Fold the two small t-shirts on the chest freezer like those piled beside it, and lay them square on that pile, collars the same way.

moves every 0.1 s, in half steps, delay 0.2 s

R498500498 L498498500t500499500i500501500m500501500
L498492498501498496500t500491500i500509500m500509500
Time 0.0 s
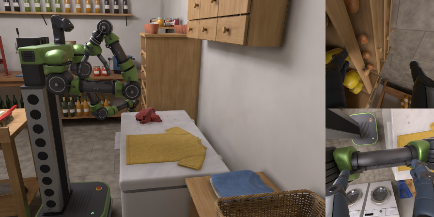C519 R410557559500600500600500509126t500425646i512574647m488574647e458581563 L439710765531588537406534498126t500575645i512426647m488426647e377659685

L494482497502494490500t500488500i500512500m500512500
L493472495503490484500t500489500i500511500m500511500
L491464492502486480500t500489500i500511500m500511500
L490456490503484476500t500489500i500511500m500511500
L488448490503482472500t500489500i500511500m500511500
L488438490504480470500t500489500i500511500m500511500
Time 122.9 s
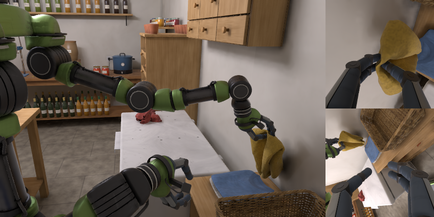C519 R515597376557563553469576443034t500474646i512525646m488525647e412626363 L601595452581556516445583490000t500509644i512496647m488494646e481561459

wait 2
L487496514
L479496526
L470496539500502500500
L465496546
L460494551
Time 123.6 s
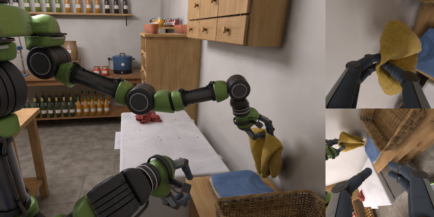C519 R515597376557563553469576443034t500474646i512525646m488525647e412626363 L599595454581556515445583490000t500509644i512496647m488494646e479567461

L457494557500502502500
L454496560
L453496566500502502500
L450498570500504500500
L449496576
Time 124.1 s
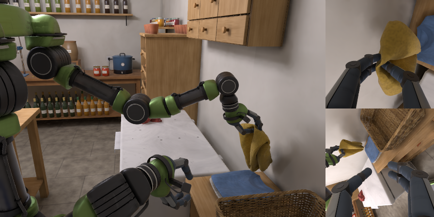C519 R515597376557563553469576443034t500474646i512525646m488525647e413626363 L592594465581557514444582490000t500509644i512496647m488494646e474578467

L447498577500504500500
L446498579500502502500
L446498579
L446498581
L445502583
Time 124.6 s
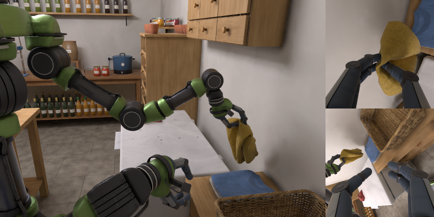C519 R515597376557563553469576443034t500474646i512525646m488525647e413626363 L582594479581557512444582491000t500509644i512496647m488494646e469586474

L448504582
L448504580500500502500
L450506580
L455506577
L460510570
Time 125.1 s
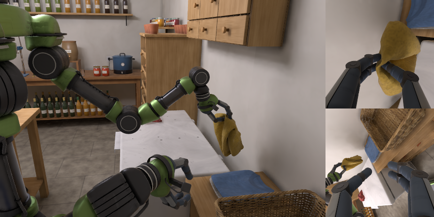C519 R515597376557563553469576443034t500474646i512525646m488525647e413626363 L571595497581558512443582491000t500509644i512496647m488494646e463594484

L472506550
hold
hold
hold
hold
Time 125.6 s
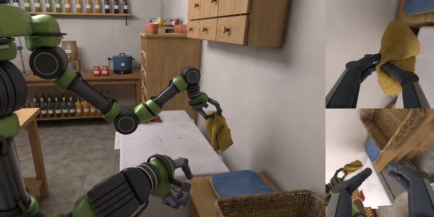C519 R515597377557563553469576443034t500474646i512525646m488525647e413626363 L565596508581558512443581491000t500509644i512496647m488494646e459597488

hold
hold
L498498500
L498498498
hold
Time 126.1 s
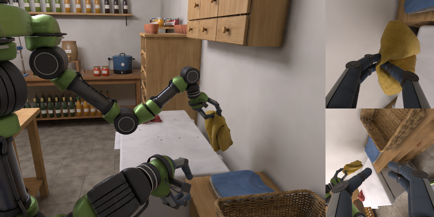C519 R515597376557563553469576443034t500474646i512525646m488525647e413626363 L565596508580558512443581491000t500509644i512496647m488494646e459597488

hold
hold
hold
hold
L496500511500502498500
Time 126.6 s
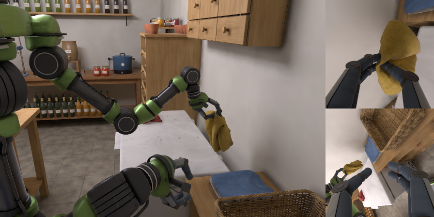C519 R515597376557563553469576443034t500474646i512525646m488525647e413626363 L565596508580558512443581491000t500509644i512496647m488494646e459597488

L492504523501502496500
L490506533
L487508536501500496500
L487508538501500496500
L485512538503500496500
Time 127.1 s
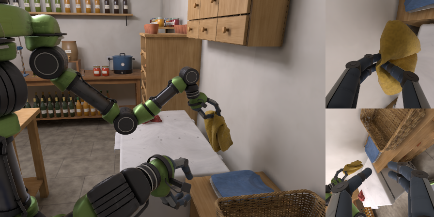C519 R515597376557563553469576443034t500474646i512525646m488525647e413626363 L564597510581557511443582492000t500509644i512496647m488494646e458598489

L483514535503500494500
L481516533
L479518525501500494500
L478520518
L477524512
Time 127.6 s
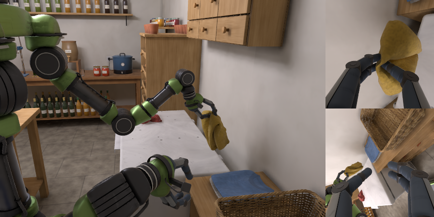C519 R515597377557563553469576443034t500474646i512525646m488525647e413626363 L562600518583554512446584493000t500509644i512496647m488494646e455600492

L477526506
L474532499500500502500
L470536496499500504500
L467542494499500506500
L464544495
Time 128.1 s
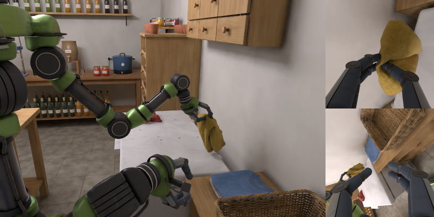C519 R515597377557563553469576443034t500474646i512525646m488525647e413626363 L558605521584553512447585493000t500509644i512496647m488494646e450605492

L462546495501500506500
L462546495501500506500
L462546495499502506500
L462546495499502506500
L462546495499500506500
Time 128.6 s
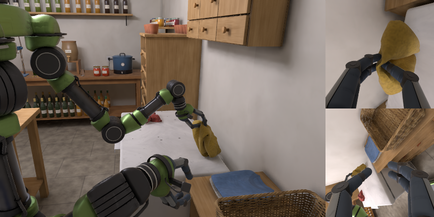C519 R515597377557563553469576443034t500474646i512525646m488525647e413626363 L550615519581557512443582492000t500509644i512496647m488494646e442611490

L460546494499500506500
L458546494499500506500
L456546494499500506500
L456546494501500506500
L456544494501500506500
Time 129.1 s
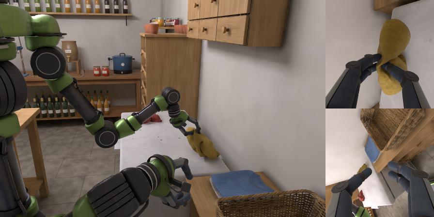C519 R515597377557563553469576443034t500474646i512525646m488525647e413626363 L542625518579560511440580492000t500509644i512496647m488494646e434616488

L454544493499500506500
L452542493499500506500
L452542493
L451542493499500506500
L451540493
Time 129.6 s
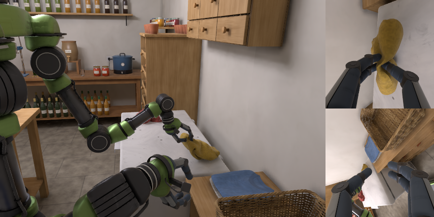C519 R515597377557563553469576443034t500474646i512525646m488525647e413626363 L533635517576564511437577491000t500509644i512496647m488494646e426620486

L450538495499500506500
L450536495499500506500
L448532494501500506500
L449530492
L449528492499500504500
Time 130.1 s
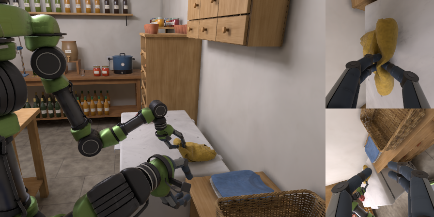C519 R515597376557563553469576443034t500474646i512525646m488525647e413626363 L524642516574566511434575491000t500509644i512496647m488494646e418622484

L449526492499500504500
L449524492499500504500
L449522492499502504500
L449520492499502504500
L450516495499500504500
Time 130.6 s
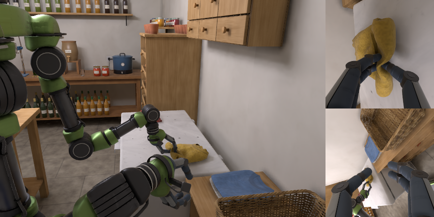C519 R515597376557563553469576443034t500474646i512525646m488525647e413626363 L514648514572568511432573490000t500509644i512496647m488494646e409625481

L450514495
L452510495
L454506493499500504500
L456504494
L458504494
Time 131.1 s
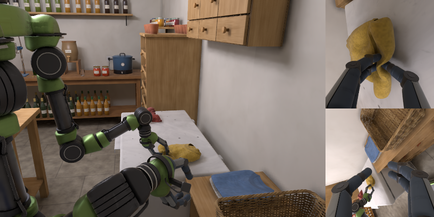C519 R515597376557563553469576443034t500474646i512525646m488525647e413626363 L504652513571570510431571490000t500509644i512496647m488494646e401626478

L458504494499500504500
L460502494
L462502495
L466502496500500502500
L468502496
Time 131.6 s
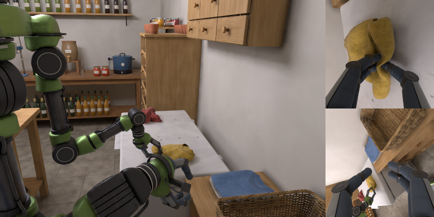C519 R515597376557563553469576443034t500474646i512525646m488525647e413626363 L495653512569572510429570490000t500509644i512496647m488494646e393627474

L470500496500500502500
L478500498
hold
hold
L498500500
